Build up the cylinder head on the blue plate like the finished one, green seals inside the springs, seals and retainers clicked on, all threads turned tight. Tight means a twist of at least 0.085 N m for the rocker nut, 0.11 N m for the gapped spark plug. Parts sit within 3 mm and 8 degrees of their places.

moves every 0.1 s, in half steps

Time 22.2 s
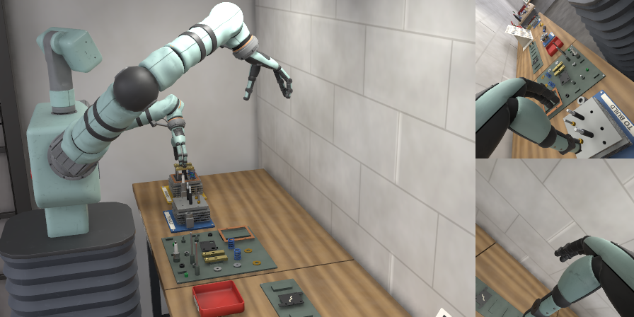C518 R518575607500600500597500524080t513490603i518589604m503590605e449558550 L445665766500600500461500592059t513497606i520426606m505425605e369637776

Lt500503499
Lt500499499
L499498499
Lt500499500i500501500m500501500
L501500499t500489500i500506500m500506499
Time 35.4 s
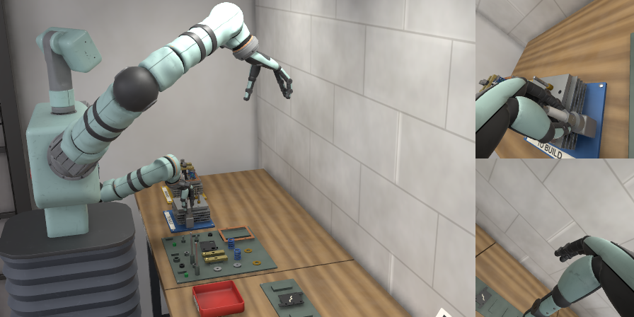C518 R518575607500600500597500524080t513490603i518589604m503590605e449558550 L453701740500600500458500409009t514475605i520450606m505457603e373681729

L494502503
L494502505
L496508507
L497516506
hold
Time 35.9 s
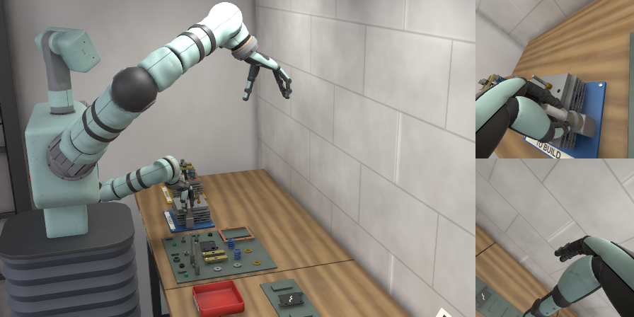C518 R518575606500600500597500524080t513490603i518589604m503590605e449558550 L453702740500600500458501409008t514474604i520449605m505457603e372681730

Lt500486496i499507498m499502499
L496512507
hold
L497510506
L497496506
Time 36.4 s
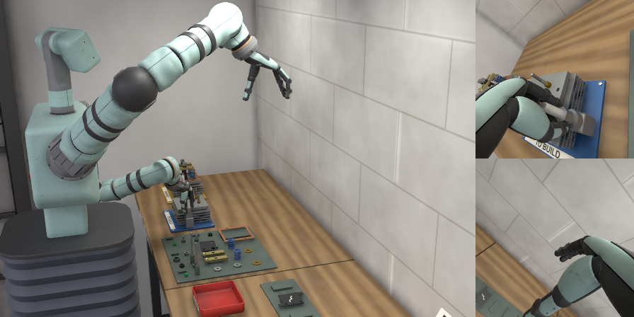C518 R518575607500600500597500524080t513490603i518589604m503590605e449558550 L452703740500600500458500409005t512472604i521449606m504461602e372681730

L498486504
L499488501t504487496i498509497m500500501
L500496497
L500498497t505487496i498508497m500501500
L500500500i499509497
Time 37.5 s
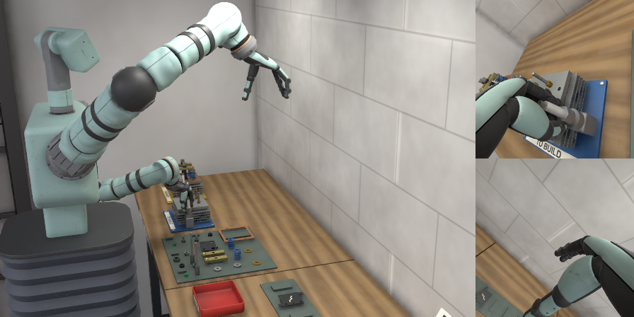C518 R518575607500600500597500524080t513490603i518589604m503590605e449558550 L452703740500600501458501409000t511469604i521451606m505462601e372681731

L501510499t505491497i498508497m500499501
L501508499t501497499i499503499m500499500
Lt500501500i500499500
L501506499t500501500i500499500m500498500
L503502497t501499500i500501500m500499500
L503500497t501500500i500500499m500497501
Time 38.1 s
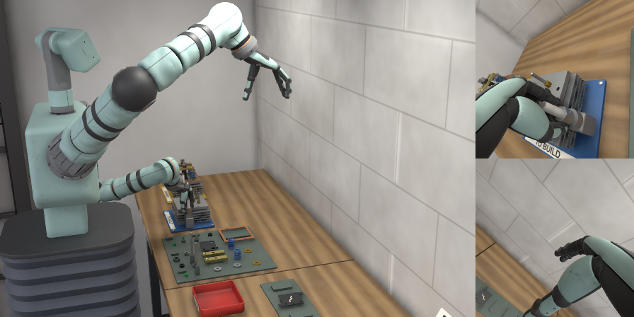C518 R518575607500600500597500524080t513490603i518589604m503590605e449558550 L452703740500600500458500409003t510471604i521449606m505463600e372681730

L503496497t501503500i500497500m500494502
L503494497t502510500i500491499m500480503
L503492497t503512500i500490499m500476504
L503490497t503511500i499495500m500475504
L503490500t501502500i499499500m500478504
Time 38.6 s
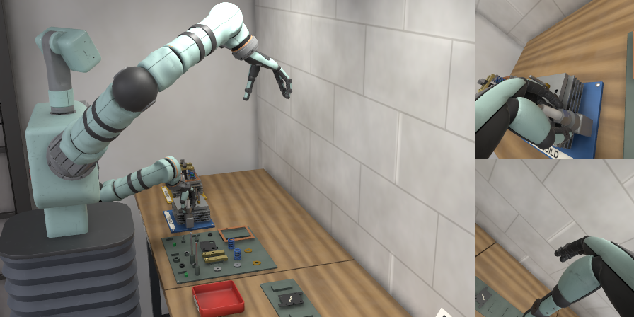C518 R518575606500600500597500524080t513490603i518589604m503590605e449558550 L453702738500600500458500409025t512482604i521440605m505449602e373681729

L503490503m501479504
L501494501t500497500i500501500m501487502
Li500501500m501494501
Lm501499501
Lm501502501
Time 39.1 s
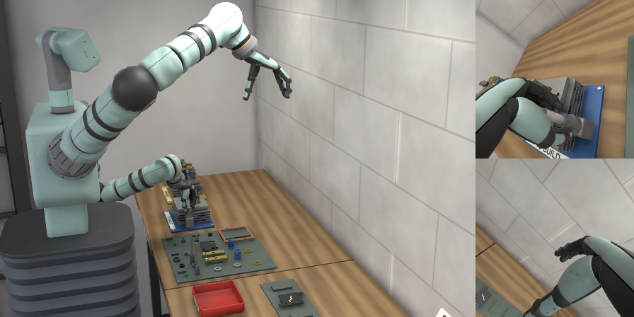C518 R518575607500600500597500524080t513490603i518589604m503590605e449558550 L454701739500600500458500409033t513481604i520441605m506429605e374681728

Lm500505501
L499498499m500507501
Lm500509501
Lm500508500
Li500501500m500504499
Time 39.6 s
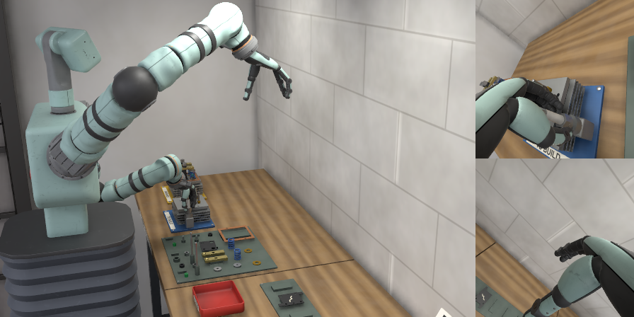C518 R518575607500600500597500524080t513490603i518589604m503590605e449558550 L454700739500600501458500409029t513481604i520441605m506437606e375681728

Lt500497500i500504500m500507499
Lm500507499
Li500504500
Lt500497500i500504500m500505500
Li500504500m500505500
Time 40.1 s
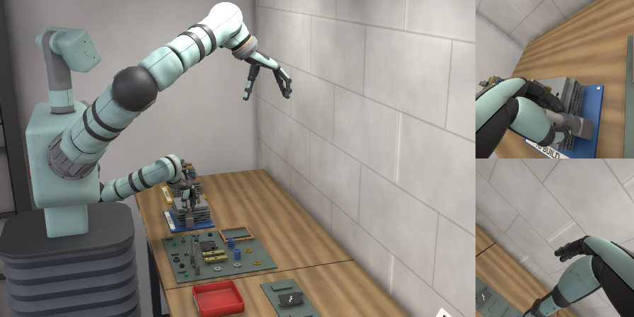C518 R518575607500600500597500524080t513490603i518589604m503590605e449558550 L454701739500600500458500409019t513478604i520446605m506446605e374682728

Lt500497500i500504500m500505500
Lt500497500i500505500m500505500
Lt500501500i500503500m499500500
Lt500496499i499501499m499503498
Lt501491497i499503498m499505497
hold
L497496500500504500500t500492498i499504499
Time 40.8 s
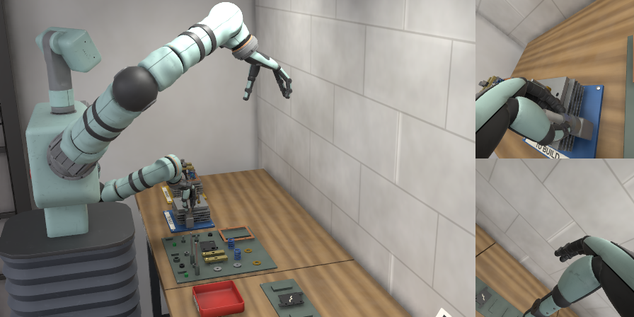C518 R518575607500600500597500524080t513490603i518589604m503590605e449558550 L454701739500600500458500409013t513475604i520450605m505450605e374681728

L497496500500542500500e472472573
L499496501499584499500
L497496503499606499500t500492498m500505498
L496496501499610499500t500490498i499504499
L497496500500610500500t499489497i499505498m500506498
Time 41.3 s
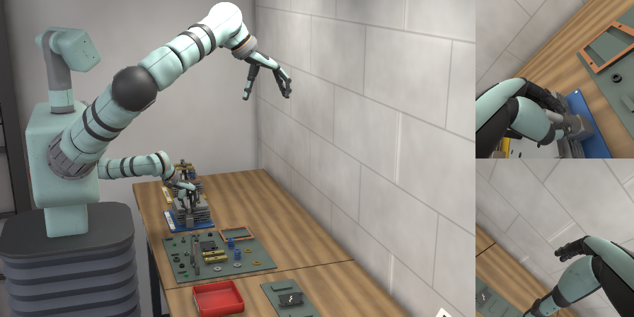C518 R518575607500600500597500524080t513490603i518589604m503590605e449558550 L454701738500600500408500461012t514475604i520450605m505450605e364663758

L497498500499612501500t499489497
L497496500497612500500t498489497
L496496501497610500500m500507497
L498496504499608499500e551432534
L498496504499608499500
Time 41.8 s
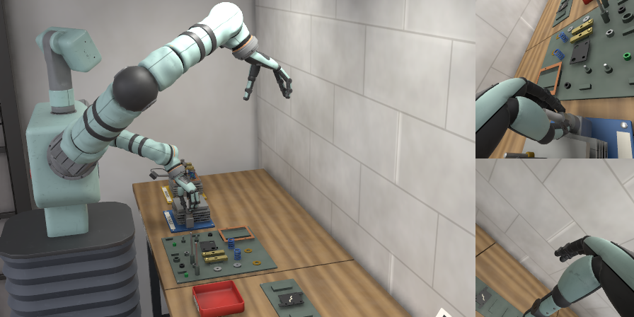C518 R518575607500600500597500524080t513490603i518589604m503590605e449558550 L454701738499600501420499560012t514474604i520449605m505449605e371636777

L500496503499610499500
L500496503499612499500
L500496500499612499500
L500496500500610500500
L500496500500610500500
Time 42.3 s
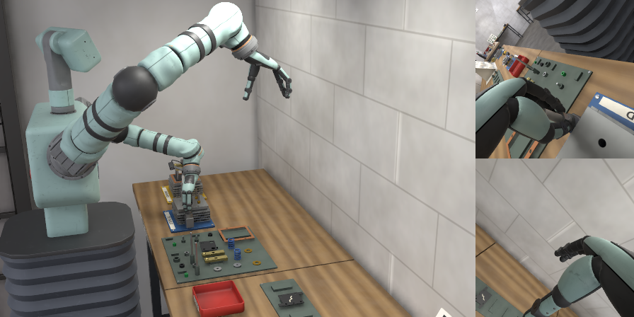C518 R518575607500600500597500524080t513490603i518589604m503590605e449558550 L454701739500600500511500599012t514473604i520449605m505449606e391639774

L500496500500606500500t498493497i499505498m500507497
L500494500501570501500t499497499i500502499m500503499
L500494500501528501500t500501500i500499500m500499500
Li500499500m500499500
Lt500502500i500498500m500498500
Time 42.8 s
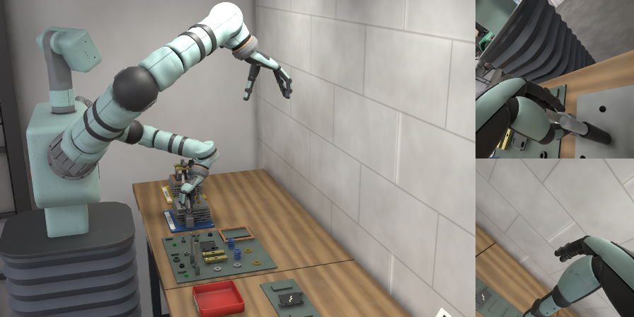C518 R518575607500600500597500524080t513490603i518589604m503590605e449558549 L454701739500600500560500580015t514475604i520448605m506447606e402639770

Lt500502500i500498500m500498500
Lt500505500i500495500m500495499
Lm500495499
Lt499503500
Li500498500
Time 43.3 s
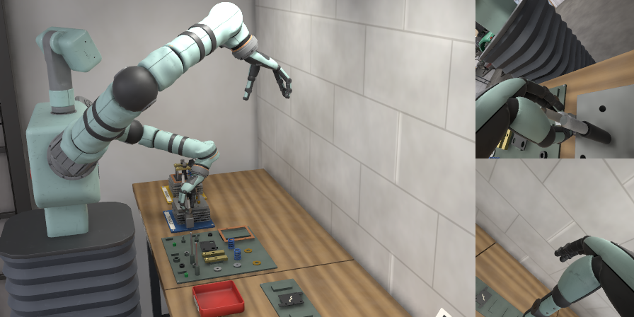C518 R518575607500600500597500524080t513490603i518589604m503590605e449558550 L454700739500600500560500580025t513479604i520442605m506441605e403638770

hold
L497494500
L497490500501494499500
L499492499501458499500
L497496497500416500500
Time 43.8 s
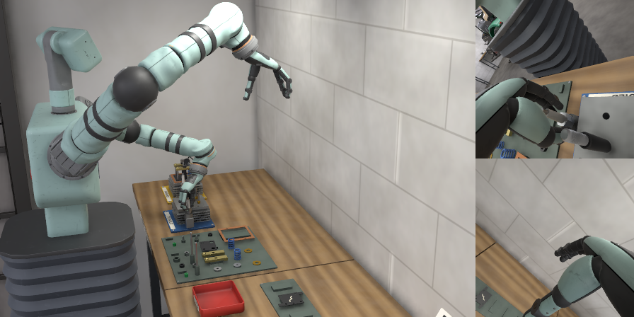C518 R518575607500600500597500524080t513490603i518589604m503590605e449558550 L454699739500600501540499592026t513480604i520442605m506441605e399638771

L497498500499396499500
L496498501499390499500
L497496503499388499500
L499498501499390499500
L499498499500392500500e437482510
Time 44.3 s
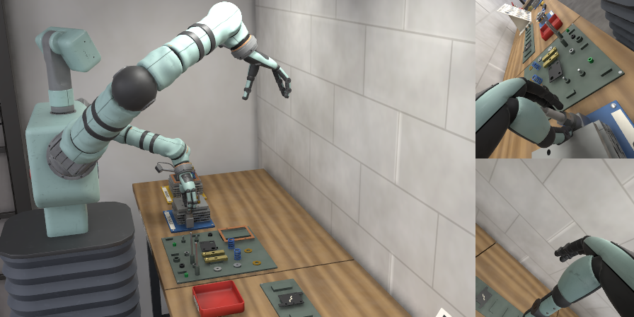C518 R518575607500600500597500524080t513490603i518589604m503590605e449558550 L454700739499600501442499581026t513480604i520442605m506441605e378635777

L499498499500394500500
R500498497 L499498496499396499500e451520492
L499496493499396499500
L499496496500394497500
L500496500502390496500m500501500
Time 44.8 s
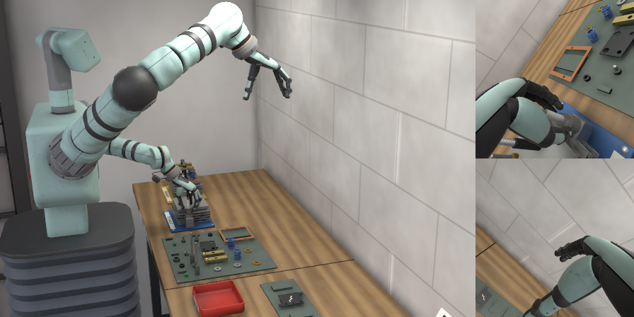C518 R518575607500600500597500524080t513490603i518589604m503590605e449558550 L454700738499600499400499495026t513480604i520441605m506441605e366645772

L500496503503388497500
L499496501503388500500
L500496500503388500500e540622371
L500496497503390500500
L497498497503422500500
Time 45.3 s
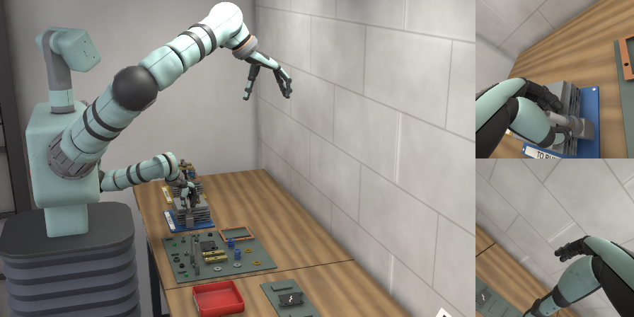C518 R518575607500600500597500524080t513490603i518589604m503590605e449558550 L455699739501600499451499413025t513480604i520441605m506442605e373675742

L496498496503466500500
hold
hold
hold
hold
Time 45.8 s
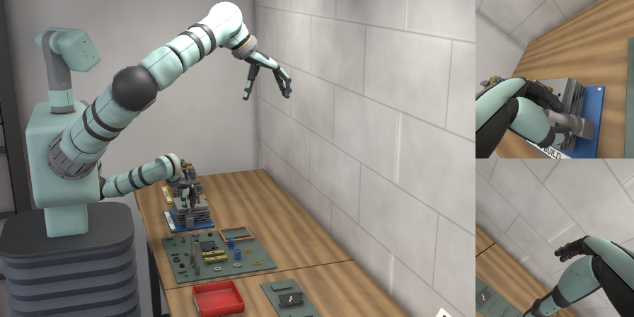C518 R518575607500600500597500524080t513490603i518589604m503590605e449558550 L454699739501600500458500409025t513480604i520441605m506442605e375679735

L499502501
L497506500t500499500i500502500m500502500
Lt500496500i500504500m500505500
Li500504500
L499498501i500504500m500505500
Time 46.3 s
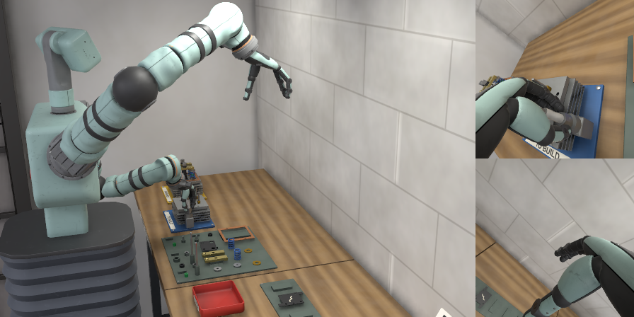C518 R518575607500600500597500524080t513490603i518589604m503590605e449558550 L454701739500600500458500409018t513476604i520446605m506447605e374679735

Lt500497500i500504500m500505500
Lt500497500i500504500m500505500
Lt500502500i500505500m500501500
Lt500499500i500501500m500501500
Lt501493498i499502499m500503498
Lt501489498i499503499m499505498
L497498500500508500500i499503499
L499496499500546500500i499504499e476458583
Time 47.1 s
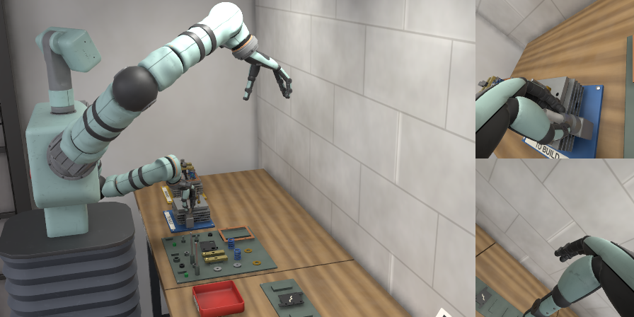C518 R518575607500600500597500524080t513490603i518589604m503590605e449558550 L454701739500600500456500410013t513475604i520448605m505449605e374678736

L499496501500588500500m500505498
L497498503500606500500t500490497i499504498m500506497
L497498503497610500500t500489496i500505498m500506497
L497496500497612500500t499487496m500506497
L499496499500612500500t498488496m500506498
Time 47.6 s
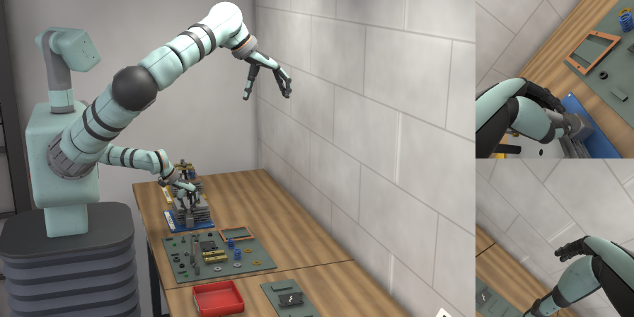C518 R518575607500600500597500524080t513490603i518589604m503590605e449558550 L454701738499600500401499483011t515474604i520449605m505450605e366650769

L499496499499610499500
L497496500497606500500
L497496503499600499500
L498496504499596499500
L500496503500598500500t498490497m500508497
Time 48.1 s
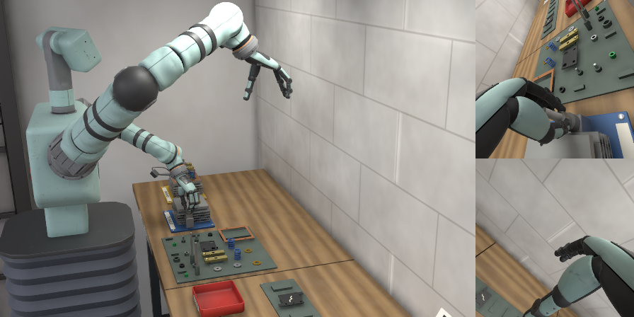C518 R518575607500600500597500524080t513490603i518589604m503590605e449558550 L454701739500600501431499573011t514473604i521449605m505449605e376629779

L500494500499606499500
L500494500497610500500
L500496500499612501500
L499496499500612500500
L499494499500610500500
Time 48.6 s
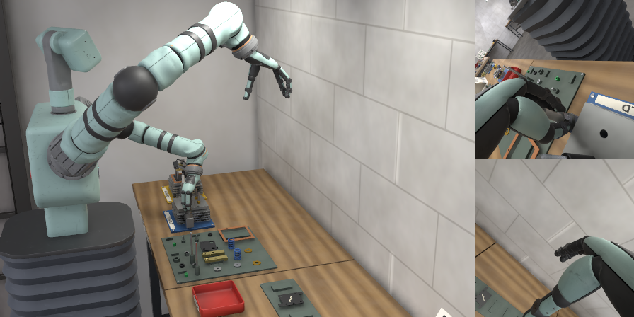C518 R518575607500600500597500524080t513490603i518589604m503590605e449558550 L454701739500600500526500596011t513473604i521449605m505449606e395635774

L499494499500582500500t499495499i499502500m500504499
L499494499503538500500t501500500i500499500m500499500
Lt500501500i500499500
L497496500t500501500i500498500m500498500
L497496500500500500500t499502500i500498500m500498500
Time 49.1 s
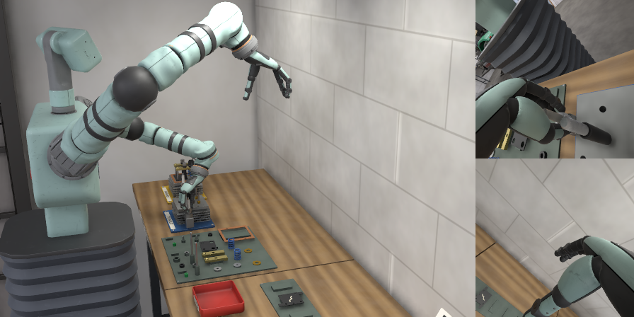C518 R518575607500600500597500524080t513490603i518589604m503590605e449558550 L454701739500600500560500580015t514475604i521448605m505447606e403635771

Lt500503500i500496500m500497500
L500498500t499505500i500495500m500494499
Lt499503500m500496499
hold
Lt500501500
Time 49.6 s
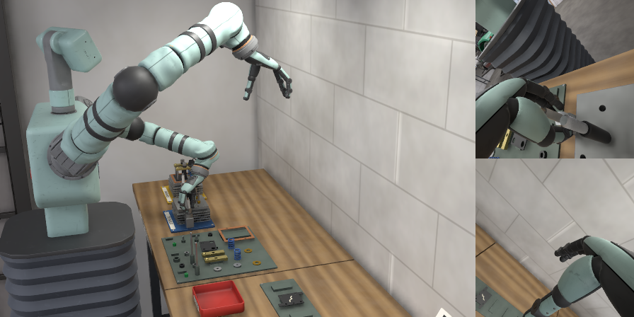C518 R518575607500600500597500524080t513490603i518589604m503590605e449558550 L454701739500600500560500580025t513479604i521442605m505442605e404635771

L497494500t500501500i499499500
L496492498
L497492497500470500500
L499494499500426500500
L499496501499400499500
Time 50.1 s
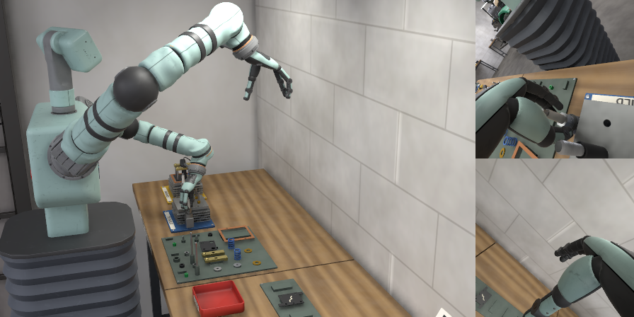C518 R518575607500600500597500524080t513490603i518589604m503590605e449558550 L454700739500600501527499596026t513480604i520441605m505442605e398635773

L497498503499392499500
L497496500500390500500e423476523
L499496499499388499500
L500498500500394497500
L499498499499402499500
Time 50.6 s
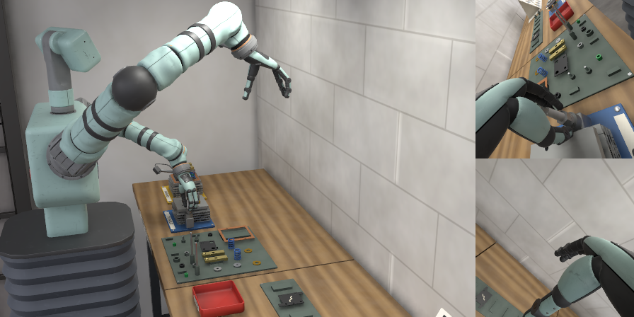C518 R518575607500600500597500524080t513490603i518589604m503590605e449558550 L454700739499600501432498573026t513480604i520441605m505442605e378628779

L497496494499408499500e458506499
L499496493499408499500e443566480
L497498497499402499500
L497496503501394499500
L500496503503390497500e486616436
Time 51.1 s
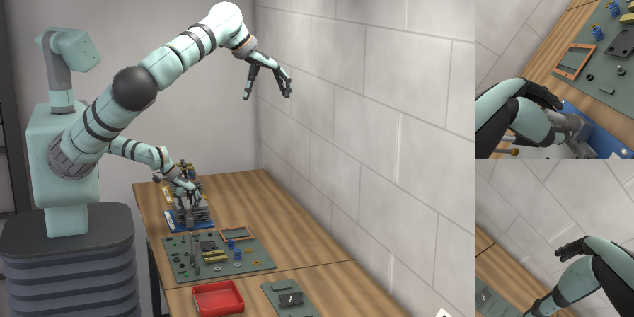C518 R518575607500600500597500524080t513490603i518589604m503590605e449558550 L454700739499600499401499489026t513480604i520441605m505442605e367643773

L501496501503388497500
L500496500503388500500
L499498499501388501500
L499498499501398501500
L497498497504438502500
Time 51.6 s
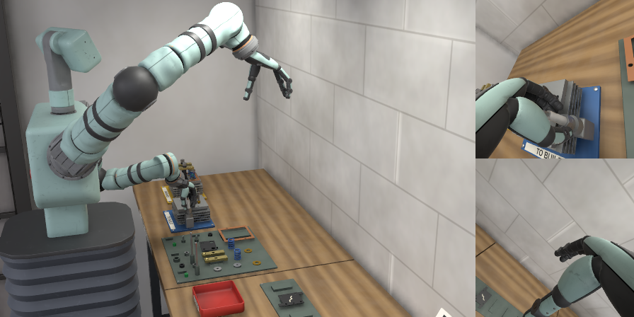C518 R518575607500600500597500524080t513490603i518589604m503590605e449558550 L454700739501600498454499411026t513480604i520441605m505442605e373675744

L496498496504478502500
hold
hold
L499502501
L500506500t500497500i500502500m500502500
